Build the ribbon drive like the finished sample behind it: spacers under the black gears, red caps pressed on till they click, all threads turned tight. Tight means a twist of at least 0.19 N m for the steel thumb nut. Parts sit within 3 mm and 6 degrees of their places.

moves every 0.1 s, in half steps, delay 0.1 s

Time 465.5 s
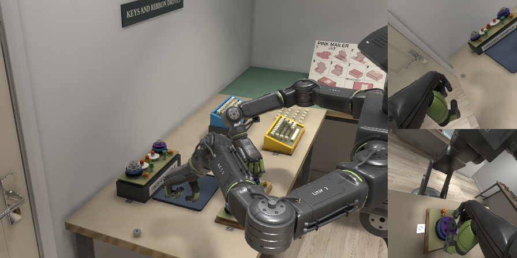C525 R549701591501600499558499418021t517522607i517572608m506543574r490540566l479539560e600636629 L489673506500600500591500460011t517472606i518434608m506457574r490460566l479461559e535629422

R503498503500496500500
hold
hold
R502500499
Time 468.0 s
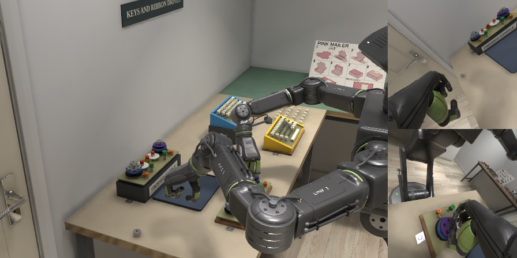C525 R549701591501600500521499402009t513529607i519563609m506543566r490540559l479539553e609636635 L489673506500600500591500460011t517472606i518434608m506457574r490460566l479461559e535630422

hold
R500500500500524500500m500501498r499501499l500501499e517496508
R501500502500546500500
R503500501500550500500
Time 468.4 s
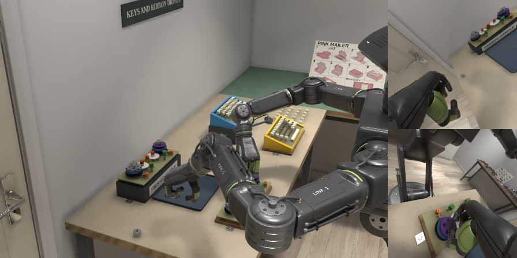C525 R549701591501600500514500401009t514529607i518563608m506544564r490541557l479540552e610636636 L489673506500600500591500460011t517472606i518434608m506457574r490460566l479461559e535629422

R505500502500544500500r500501499l500501499
R507500501500528500500e519492509
R506500499
Rt509520488m500501500r500502499
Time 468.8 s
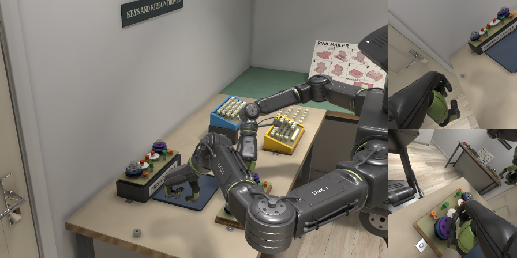C525 R548700591501600500485500401009t512529607i518562608m506544563r490542556l478542551e617634639 L489673506500600500591500460011t517472606i518434608m506457574r490460566l479461559e535629422

hold
Rt508516492i503485491r500501500 L501498502t499506500i499494500
Rt503506498i501494498m500499500r500499500 L493500505500498500500t499507501
Rt500499500i500501500m500499500 L481506510t499506500
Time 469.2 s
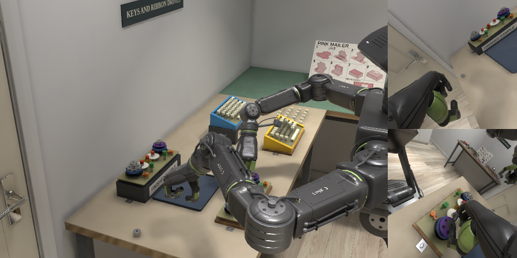C525 R548700591501600500484500401009t512529607i518562608m506545563r490543556l478542551e617634639 L489673506500600500592500460016t517475606i517431608m506457574r490460566l479461559e535630422

Rt500496500i500503500r500499500 L465522519500494500500
R506500499t500494500i500505500 L451540527500492500500
R504488500t503492501i499508500m500499505r500498503l501498502 L439554535501492502500
R503474503500502500500t504496499i499506499m500500506r500498506l501498505 L434564535501492502500
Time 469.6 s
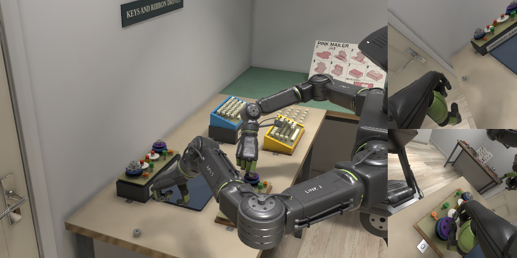C525 R549700591502600500484500401015t512525607i518566608m506544563r490542556l478542551e617634639 L480680511501600500593499464021t516479606i517428608m506457574r490460566l479461559e532632428

R507464510501510502500t504500499i499503499m500500506r500499505l500499504 L432568535501490502500
R512462519501520502500m500500506r500500503l500499503 L433570533501490502500
R517466530498528501500m500500505r500500502l500500503 L438570533501490502500
R519468535498534501500t501501500m500500504r500500502 L442570531501492502500e486528575
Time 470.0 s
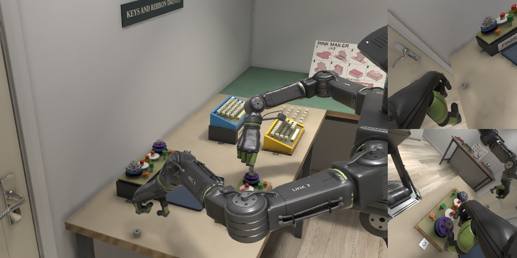C525 R550693594501600500473500404019t516523607i517571608m506544571r490540561l479539555e622631641 L465695519501600500595499470021t516479606i517428608m506457574r490460566l479461559e527639442

R520472537500536500500m500500502r500500502l500500503 L448564526501492502500
R520474537500536500500r500500502 L458552520
R520474537500536500500r500500502 L473542514499496503500
R520474537500536500500r500500502l500500501 L485528506
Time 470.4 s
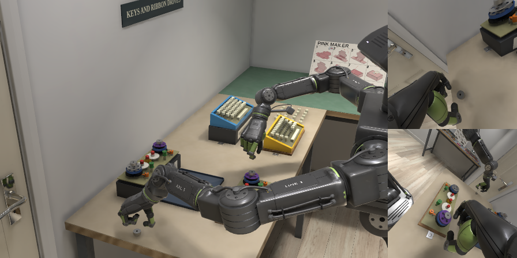C525 R554688603500600499448500414018t517524607i517571608m506544574r490540564l478539559e634628644 L455709524501600500597499475021t516479606i517428608m506457574r490460566l479461559e525645456

R520476537500536500500 L494516502
R520478537500536500500e546486502 L499508498e499504509
R519478535500536500500
R518478536500536500500
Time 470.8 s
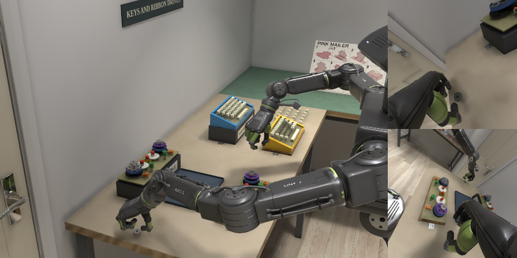C525 R558683611500600499427500431018t517524607i517571608m506544574r490540566l478539559e645626645 L453713525500600499597500475021t516479606i517428608m506457574r490460566l479461559e525647460

R520480537502536499500
R520480537502536499500
R519480535500536500500
R519480535501536502500
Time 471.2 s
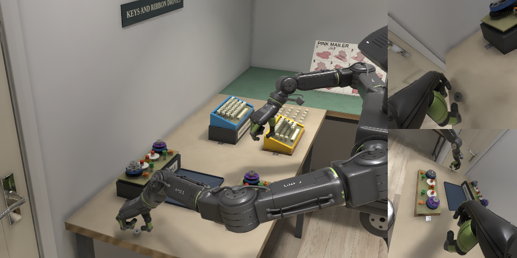C525 R562679619500600499411500454018t517524607i517571608m506544574r490540566l478539559e655625644 L453713525500600499597500475021t516479606i517428608m506457574r490460566l479461559e525647460

R518480536501536502500
R518482536500536500500
R519482535500536500500
R520482537502536499500
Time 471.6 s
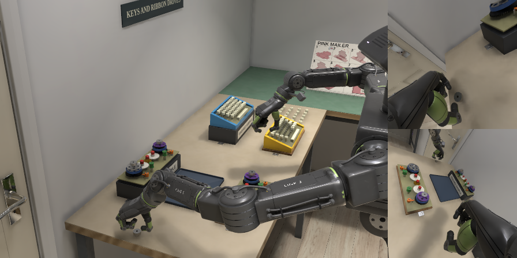C525 R566675628500600499402499480018t517524607i517571608m506544574r490540566l478539559e664625643 L453713525500600499597500475021t516479606i517428608m506457574r490460566l479461559e525647460

R519484535502536499500
R519486535500536500500
R519486535500536500500
R519486535500536500500
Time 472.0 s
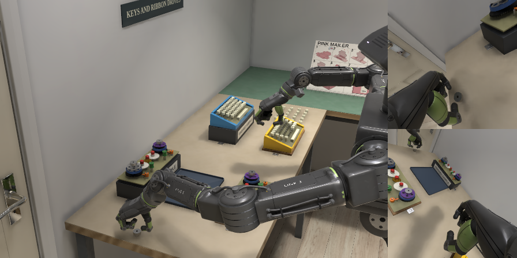C525 R570673636500600500400500507018t517524607i517571608m506544574r490540566l478539559e670626641 L453713525500600499597500475021t516479606i517428608m506457574r490460566l479461559e525647460

R519490533500534500500
R516492532502532499500
R514496527502526499500
R512500519500520500500
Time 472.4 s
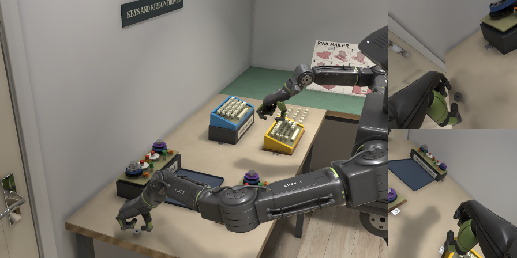C525 R573671644500600500405500532018t517524607i517571608m506544574r490540566l478539559e673626640 L453713525500600499597500475021t516479606i517428608m506457574r490460566l479461559e525647460

R509504511500514500500
R505506507502508499500
R503504501502504499500
hold
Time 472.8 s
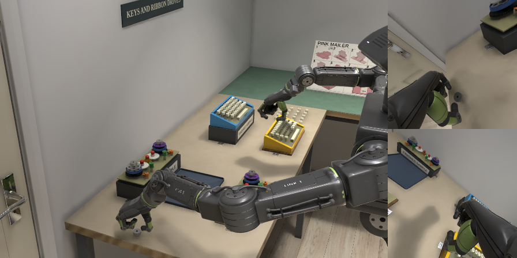C525 R575672647500600500408500540018t517524607i517571608m506544574r490540566l478539559e674626640 L453713525500600499597500475021t516479606i517428608m506457574r490460566l479461559e525647460

hold
R501498497
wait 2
R500496496
R499496494 L500498496
hold
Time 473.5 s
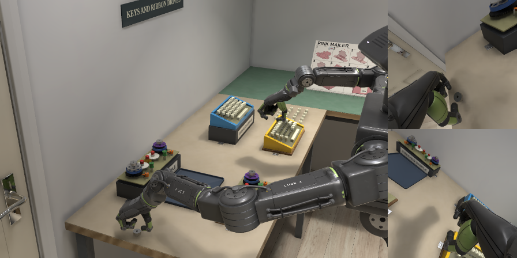C525 R575673647500600500409500540018t517524607i517571608m506544574r490540566l478539559e674626640 L453713525500600499597500475021t516479606i517428608m506457574r490460566l479461559e525647460

hold
hold
L501498497
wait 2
L503502503
L503508507
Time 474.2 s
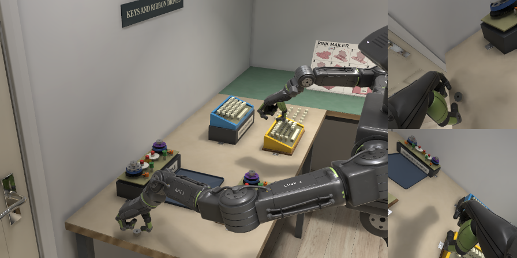C525 R575672647500600500409500540018t517524607i517571608m506544574r490540566l478539559e674626640 L453713525500600499597500475021t516479606i517428608m506457574r490460566l479461559e525647460

L503512507502500499500
L503514501
L502510499
L501506497
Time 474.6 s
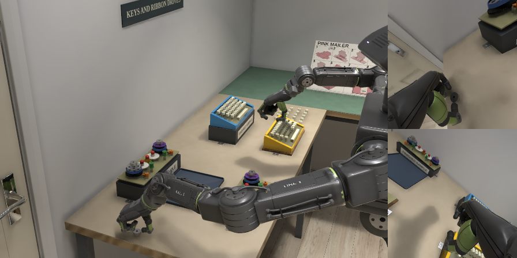C525 R575673647500600500409500540018t517524607i517571608m506544574r490540566l478539559e674626640 L454716526500600500597500475021t516479606i517428608m506457574r490460566l479461559e525648462

hold
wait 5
Lt501495500i501505500
L502498499
Li501505500
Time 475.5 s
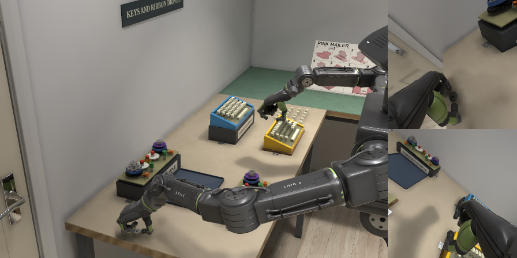C525 R575672647500600500409500540018t517524607i517571608m506544574r490540566l478539559e674626640 L454717526500600500597500475020t516478606i517429608m506457574r490460566l479461559e525649462

Lt500498500i500505500
Li500505500
Lt500498500i500505500
Lt501497500i501505500
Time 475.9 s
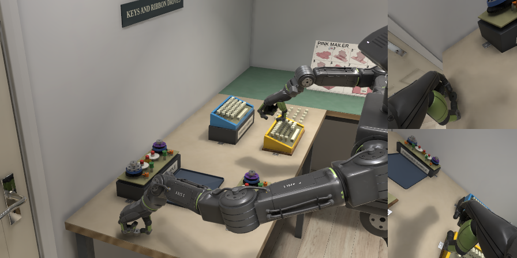C525 R575672647500600500409500540018t517524607i517571608m506544574r490540566l478539559e674626640 L454717526500600500597500475012t517473606i518436608m506457574r490460566l479461559e525649462

Lt501500500i500501500
Lt500498499i500503498m500500499r500500499
L503498497t500495498i501505497m500500497r500500497l501499498
hold
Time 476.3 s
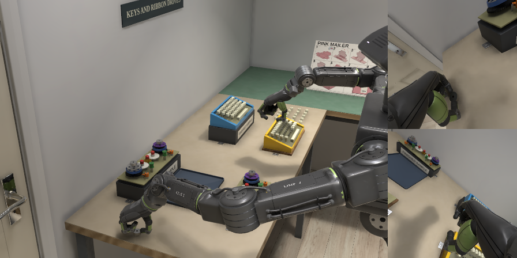C525 R575672647500600500409500540018t517524607i517571608m506544574r490540566l478539559e674626640 L454716526500600500597500475011t518473607i518438608m506457574r490460566l479461559e525649462

L501498497t500495498i501506498m500500497r500500497l501500497
Lm500500497r500500497l500500497
Lm500500497r500500497
hold
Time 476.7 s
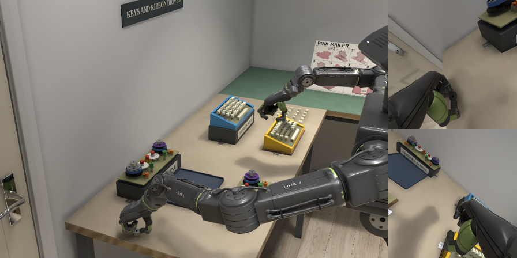C525 R575672647500600500409500540018t517524607i517571608m506544574r490540566l478539559e674626640 L454716526500600500597500475010t517472607i518437608m506456570r490460562l479461556e525649462

L501494497m500500497r500500497l500499498
L501488497
L509478501501498502500
L521470504501494502500m500500497r500499498l500499498
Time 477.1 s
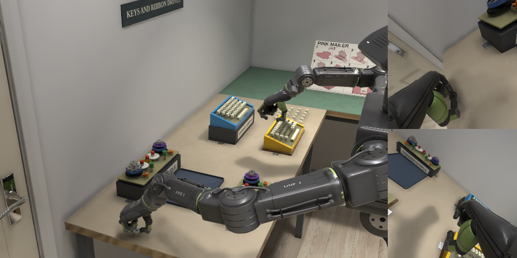C525 R575673647500600500409500540018t517524607i517571608m506544574r490540566l478539559e674626640 L454715526500600500597500475010t517471607i518437609m506456566r490460559l479460553e525649461

L536466504500492500500
L551466509499488498500
L565466514499486498500m500499499r499499499l500499499
L578466519500484500500
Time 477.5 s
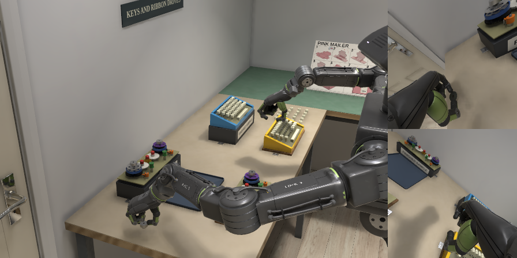C525 R575672646500600500409500540018t517524607i517571608m506544574r490540566l478539559e674626640 L461709528500600500598500481009t517471607i518437609m506456564r491459557l478459552e525646457

L586464522500480500500e497486499
L590466523497480499500r500499499
L593468524497480499500
L595470525499478498500
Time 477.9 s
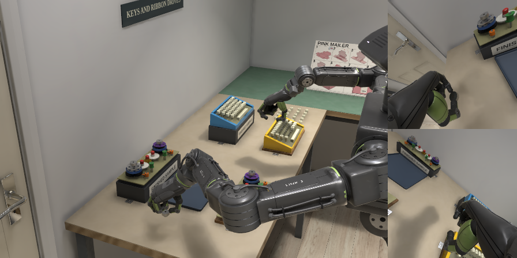C525 R575672647500600500409500540018t517524607i517571608m506544574r490540566l478539559e674626640 L479701533499600500600501495010t517471607i518437609m506455563r490458557l478458551e525644457

L595470525499478498500
L597472524499480498500
L597474524499480498500
L598476526499478498500e499490559
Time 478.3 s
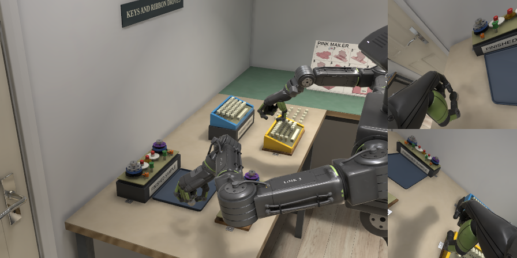C525 R575673647500600500409500540018t517524607i517571608m506544574r490540566l478539559e674626640 L499695539499600501599501511010t517471607i518437609m506455563r490458556l478458551e524645463

L595478525497478499500e497464571
L593480524497480499500e499454570
L586490522499482498500e505454572
L573502519499484498500e509462566
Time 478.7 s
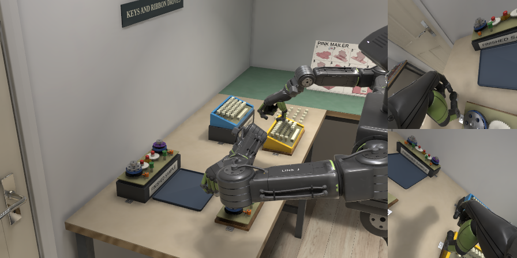C525 R575672647500600500409500540018t517524607i517571608m506544574r490540566l478539559e674626640 L519690545499600501596500527010t517471607i518437609m506455563r490458556l478458551e524639476

L552512510499488498500e510478548
L528518505500492500500e506486530
L511520500e504496516
L504512498e501492508
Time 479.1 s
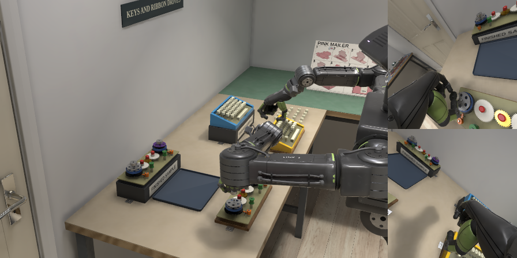C525 R575672647500600500409500540018t517524607i517571608m506544574r490540566l478539559e673626640 L531693548499600501593500536010t517471607i518437609m506455563r490458556l478458551e525634486

L499502498e501486506
Le502498504
hold
L501498497
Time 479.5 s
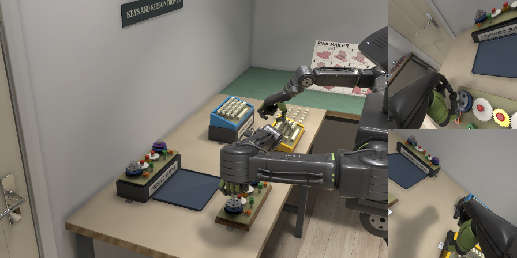C525 R575672647500600500409500540018t517524607i517571608m506544574r490540566l478539559e674626640 L531695548500600500593500536010t517471607i518437609m506455563r490458556l478458551e525632487

hold
hold
hold
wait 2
L501502497498500501500e501492508
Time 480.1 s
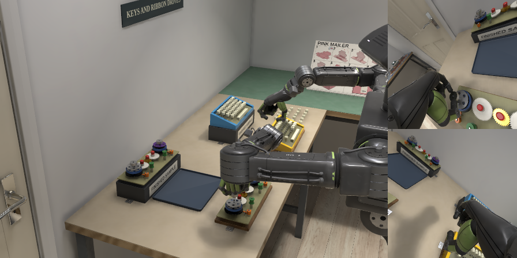C525 R575673647500600500409500540018t517524607i517571608m506544574r490540566l478539559e674626640 L531695548500600500593500536010t517471607i518437609m506455563r490458556l478458551e526633487

L501506497497500503500e504490514
L501508497e504490514
L501506497e501486508
L501506497
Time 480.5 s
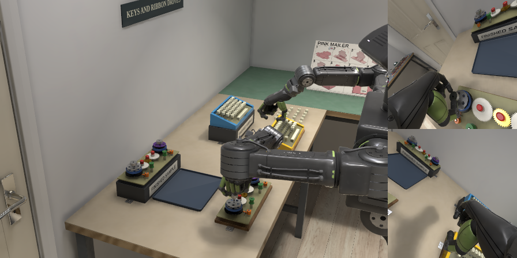C525 R575672647500600500409500540018t517524607i517571608m506544574r490540566l478539559e674626640 L531696548498600499593502536010t517471607i518437609m506455563r490458556l478458551e526631489

L501500497
L501504497
L501506497
L501504497
